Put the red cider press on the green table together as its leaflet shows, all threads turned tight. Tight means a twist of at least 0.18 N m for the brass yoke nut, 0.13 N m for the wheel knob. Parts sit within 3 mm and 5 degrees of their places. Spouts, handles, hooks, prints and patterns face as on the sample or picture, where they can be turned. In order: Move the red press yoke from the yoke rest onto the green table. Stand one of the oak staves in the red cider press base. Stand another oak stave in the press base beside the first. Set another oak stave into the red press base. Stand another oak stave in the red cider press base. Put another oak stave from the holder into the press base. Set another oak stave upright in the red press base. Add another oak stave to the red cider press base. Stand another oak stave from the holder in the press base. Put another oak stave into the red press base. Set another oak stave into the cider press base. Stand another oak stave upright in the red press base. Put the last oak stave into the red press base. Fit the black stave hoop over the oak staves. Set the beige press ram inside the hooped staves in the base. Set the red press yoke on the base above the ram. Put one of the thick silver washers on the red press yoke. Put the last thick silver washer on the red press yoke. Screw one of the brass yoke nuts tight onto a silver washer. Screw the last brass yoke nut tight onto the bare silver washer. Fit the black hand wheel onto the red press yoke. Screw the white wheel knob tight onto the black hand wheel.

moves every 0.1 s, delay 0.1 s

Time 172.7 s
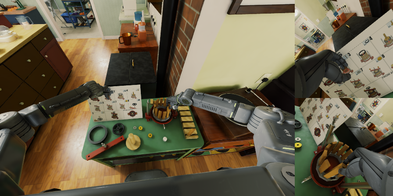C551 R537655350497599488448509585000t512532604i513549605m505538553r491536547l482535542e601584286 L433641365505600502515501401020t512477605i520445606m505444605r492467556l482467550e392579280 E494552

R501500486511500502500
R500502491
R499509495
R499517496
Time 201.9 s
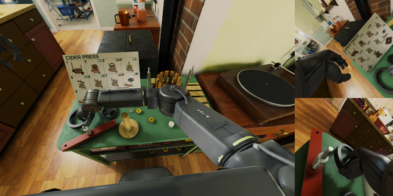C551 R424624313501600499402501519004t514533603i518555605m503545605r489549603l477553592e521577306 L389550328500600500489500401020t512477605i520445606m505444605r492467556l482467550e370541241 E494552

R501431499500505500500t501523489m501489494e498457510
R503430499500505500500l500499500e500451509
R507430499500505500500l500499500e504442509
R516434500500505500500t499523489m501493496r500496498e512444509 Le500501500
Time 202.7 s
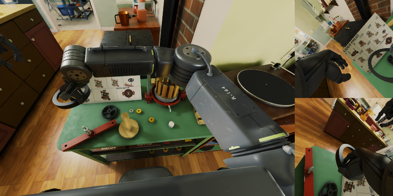C551 R433584314503600499405503530001t515534603i516553604m503542604r490545601l477550592e528546313 L389551328500600500489500401020t512477605i520445606m505444605r492467556l482467550e370541241 E494552

R563472506500506500500
R564475506500505500500t498523488l501498499
R565476506500505499500
R565477506500505499500
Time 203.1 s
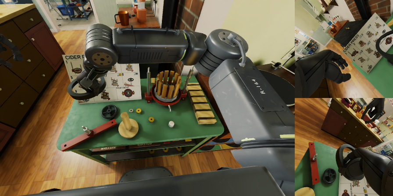C551 R453574315503600498407503536001t515534603i516553604m503542604r490545601l477549592e546538315 L389550328500600500488500401020t512477605i520445606m505444605r492467556l482467550e370541241 E494552

R566477507500505499500t497522488i501485494l500499500e560484491
R565477509500505499500e561481486
R565477512500505499500e559483482
R564477515500506499500e556489480
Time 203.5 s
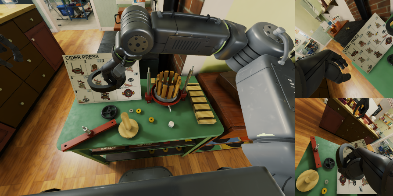C551 R474567318504600498409504541001t515533603i516552604m503542603r490545601l477550592e566534313 L389550328500600500488500401020t512477605i520445606m505444605r492467556l482467550e369541241 E494552

R563477519500506499500t496523488i501487495m501494497l501498499e553488476
R561477523500505499500e549490475
R560477526500505499500e546489472
R559477528500505499500e540491473
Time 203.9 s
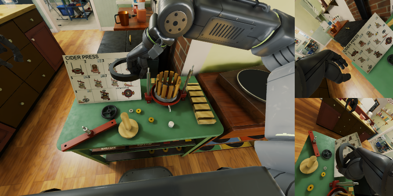C551 R494560324505600497412506547001t514533603i517552603m503542604r490545601l477550591e583530305 L389551328500600500488500401020t512477605i520445606m505444605r492467556l482467550e369541241 E494552

R559477529500505499500i500488496l500499500e536491472
R559477529500506499500e531491473
R559477530500506500500e527489473
R559481530500506500500e524494476
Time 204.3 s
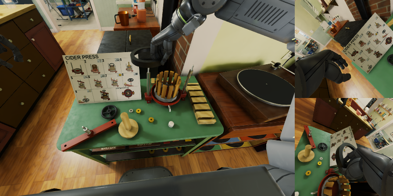C551 R513553333506600495415508552001t514533603i517552604m503542604r490545602l477550592e595527296 L389550328500600500489500401020t512477605i520445606m505444605r492467556l482467550e369541241 E494552

R559490530500505500500e521495477
R552507526501505499500e519504482
R541529520501505499500t496522489l501498499e518513487
R527548513501506499500e516521492
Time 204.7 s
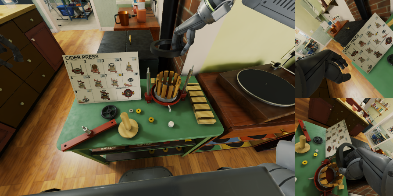C551 R531551342506600494418508557001t514533603i517552604m503542604r490545602l477550592e603525288 L389550328500600500489500401020t512477605i520445606m505444605r492467556l482467550e369541241 E494552

R515560506500506499500e513526497
R506562502500505499500
R502558499500504500500l500499500
R501548499501503500500
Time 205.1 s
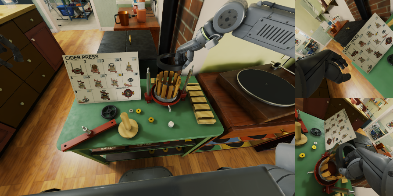C551 R536571345507599493422510562001t513533603i517552604m503542604r490545602l477550591e607533286 L389550328500600500489500401020t512477605i520445606m505444605r492467556l482467550e369541241 E494552

R500536498501502500500
R500523499
R500513499
hold
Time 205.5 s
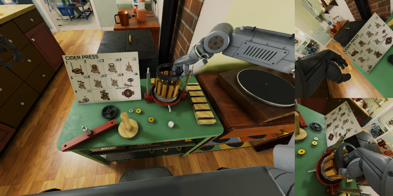C551 R536583345507599493424510564001t513533603i517552604m503542604r490546602l477551591e609538287 L389550328500600500489500401020t512477605i520445606m505444605r492467556l482467550e369541241 E494552

hold
hold
hold
R501498498501501501500
R500499498502501501500
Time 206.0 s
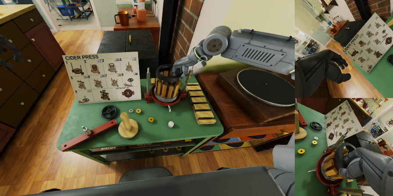C551 R536584345507599493424510564001t513533603i517552604m503542604r490546602l477551591e609539287 L389550328500600500489500401020t512477605i520445606m505444605r492467556l482467550e369541241 E494552

R497505497504500498500
R493510496506499496500
R493511497506499496500
R496508498
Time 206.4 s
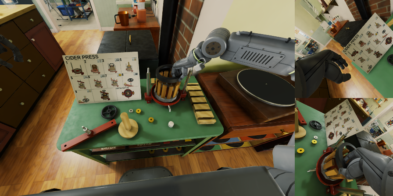C551 R535586345509599496424510564001t513533603i517552604m503542604r490546602l477551591e608539287 L389550328500600500489500401020t512477605i520445606m505444605r492467556l482467550e369541241 E494552

R499506498t496523489m501495498r500496498l499498499
R501504497
R502503495
R502502493503500499500
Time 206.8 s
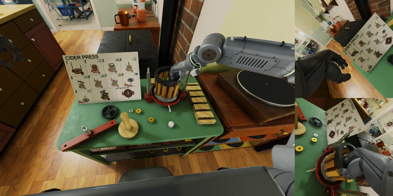C551 R534589344512599499424510564002t512533603i517552604m503543604r489546602l476551591e608540288 L389551328500600500489500401020t512477605i520445606m505444605r492467556l482467550e369541241 E494552

R502503493505500498500e503499496
R503504493507500498500e503498495
R503503497506500499500
R503501500
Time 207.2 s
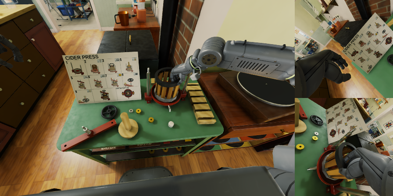C551 R535590343514599502424509565002t512533603i517552604m503543604r489546602l476551591e609540286 L389550328500600500489500401020t512477605i520445606m505444605r492467556l482467550e369541241 E494552

R503499503502500501500
R503498504500500502500
R503499503497500503500
R503499501494500504500
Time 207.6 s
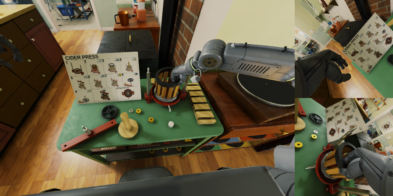C551 R536591344514599505424507565002t512533603i517552604m503543604r489546602l476551591e610540286 L389550328500600500489500401020t512477605i520445606m505444605r492467556l482467550e369541241 E494552

R503499498495500504500
R501498495
R500500495
R500502497502500500500
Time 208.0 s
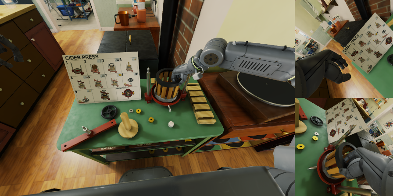C551 R536591343510599499424509564002t512533603i517552604m503543604r489546602l476551591e610540285 L389550328500600500489500401020t512477605i520445606m505444605r492467556l482467550e369541241 E494552

R500503498
hold
hold
hold
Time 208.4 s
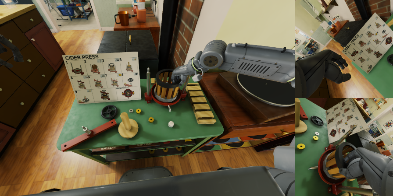C551 R536592343510599500424508564002t512533603i517552604m503543604r489546602l476551591e610541285 L389550328500600500489500401020t512477605i520445606m505444605r492467556l482467550e369541241 E494552

hold
hold
R500499501499500499500
R499500502497500498500t498518492i500491497m501496498r501496499
Rt499506498i500497499m500499499r500499500l500499500
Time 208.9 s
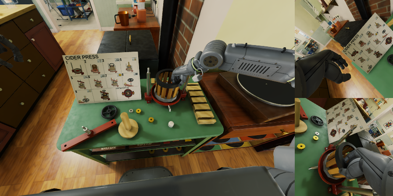C551 R536593343511599499424509564001t512533603i517551603m503542604r489546602l476551591e610541286 L389550328500600500489500401020t512477605i520445606m505444605r492467556l482467550e369541241 E494552

Rt500499500i500501500m500501500r500501500l500501500
Rt500499500i500502500m500501500l500502500
Rt499501500i500501501l500501500
Rt499500500i500501501m500501500r500501499l499501500
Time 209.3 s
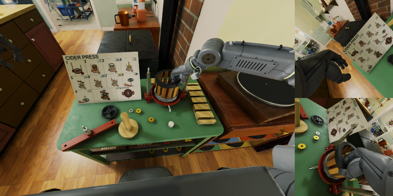C551 R536592344512599497424512564005t513531604i517552603m503544605r489548602l477552591e609540287 L389551328500600500489500401020t512477605i520445606m505444605r492467556l482467550e369541241 E494552

Rt499497500i500504501m499504500r500504499l499504500
Rt500493500i501509501m500512500r500509500l500505500
Rt500492500i501512502m500514500r500508500
Rt500495501i502513502m500513500r501505500
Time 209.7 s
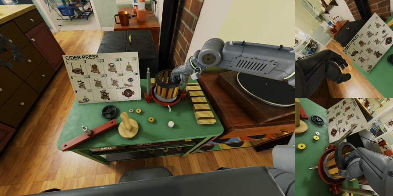C551 R536592344512599497424511564011t512528604i517555604m503548605r489552602l476556591e609540287 L389550328500600500489500401020t512477605i520445606m505444605r492467556l482467550e369541241 E494552

Rt500496500m501512500r501503500l500503501
R500500500t500493500i500506499m501515500r501506500l500507501
R499500500i499502499m501508500
R499500500i499499500m500500501
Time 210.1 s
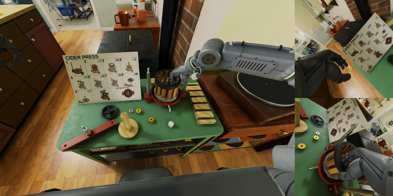C551 R536593344512599497424511564032t512521604i518568606m504564604r489559602l477560592e609540287 L389550328500600500489500401020t512477605i520445606m505444605r492467556l482467550e369541241 E494552

R499500500i500497500m500495501
Ri500496500
R500500500i500496500
Ri500497500
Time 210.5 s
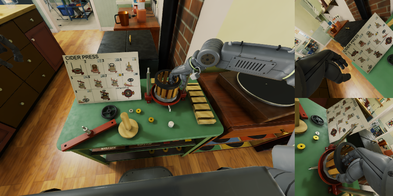C551 R535593344512599497424511564036t512516604i518566605m504564605r490563602l477564592e609540288 L389550328500600500489500401020t512477605i520445606m505444605r492467556l482467550e369541241 E494552

hold
hold
hold
R500492499
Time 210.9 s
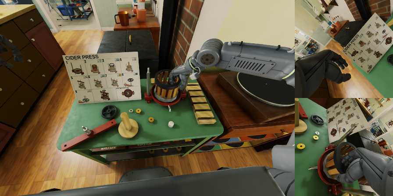C551 R535593344512599497424511564034t512516604i517563605m504563605r490563602l477564592e608540288 L389550328500600500489500401020t512477605i520445606m505444605r492467556l482467550e369541241 E494552

R501485499
R501481499
R501483499
R500488499
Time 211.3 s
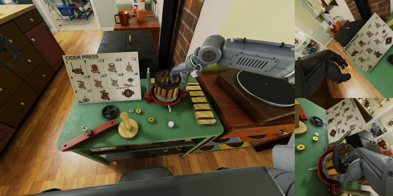C551 R535590344512599497424511564034t512516604i517563605m504563605r490563602l477564592e609539287 L389550328500600500489500401020t512477605i520445606m505444605r492467556l482467550e369541241 E494552

hold
hold
hold
hold
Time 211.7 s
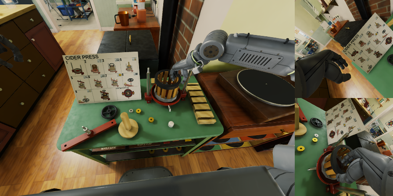C551 R535587344512599497424511564034t512516604i517563605m504563605r490563602l477564592e608538287 L389550328500600500489500401020t512477605i520445606m505444605r492467556l482467550e369541241 E494552

Rt504502501i500503501
Rt524512499i501516499m499509502r500504501l500501500
Rt541530489i503535493m499528503r499517501l498509499
Rt541547474i504549479m500554490r497535496l494521494
Rt519555463i504537481m501553481r496546486l492528488
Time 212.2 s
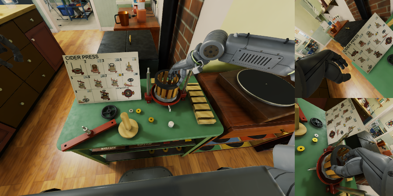C551 R535587344512599497424511564039t544533601i519588603m503581609r489573603l476569592e608538287 L389550328500600500489500401020t512477605i520445606m505444605r492467556l482467550e369541241 E494552

Rt496545467i502523483m501532483r497537484l493527483
Rt487526481i501509492m500512491r499520488l495518486
Rt493508495i499501500m500501499r500506495l498509492
Rt497496504i495481516m499481512r500496503l499502498
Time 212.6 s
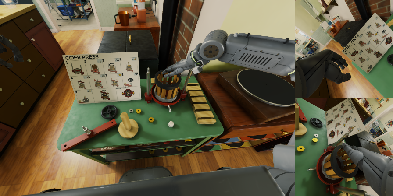C551 R535587344512599497424511564025t551584564i522619583m504625591r486616588l467600575e608538287 L389550328500600500489500401020t512477605i520445606m505444605r492467556l482467550e369541241 E494552

Rt494483510i492454525m499441513r502459514l501486509
Rt484471509i493432519m501419485r504425495l508450510
Rt475463501i497441507m502435461r505429468l513435486
Rt475468494m502470460r505459455l511450468
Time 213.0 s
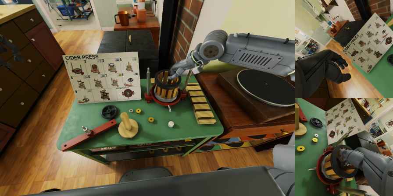C551 R535587344512599497424511564000t539565575i513565608m503552594r487557596l472568587e608538287 L389550328500600500489500401020t512477605i520445606m505444605r492467556l482467550e369541241 E494552

Rt485480494i501486497l508479470
Rt493492497m500499493
Rt497498498i501496499r500500497l501500495
R502501505501500502500t497498499l501500496
